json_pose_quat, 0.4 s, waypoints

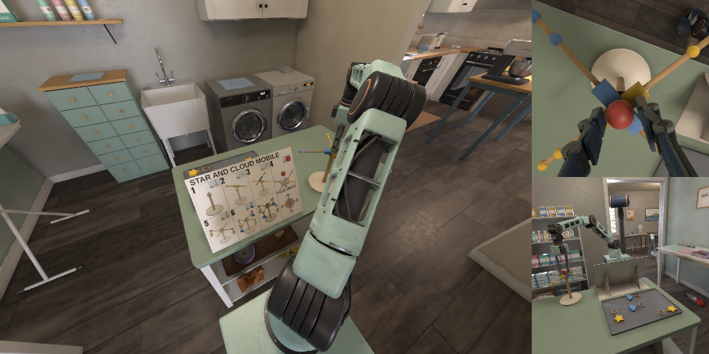R 437 -469 1060, 1 0 -100, -58 81 -1, 41. Base. Head -27 44. Camera -7 98 1501, 64 -33 -70, -45 -89 0
{"arm": {"position": [0.437, -0.469, 1.060], "rotation": [0.004, -0.307, 0.952, -0.003], "gripper": 0.041}, "base": [0.000, 0.000, 0.000], "head": [-0.470, 0.769]}

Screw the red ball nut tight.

{"arm": {"position": [0.437, -0.470, 1.060], "rotation": [0.002, -0.704, 0.710, -0.006]}}
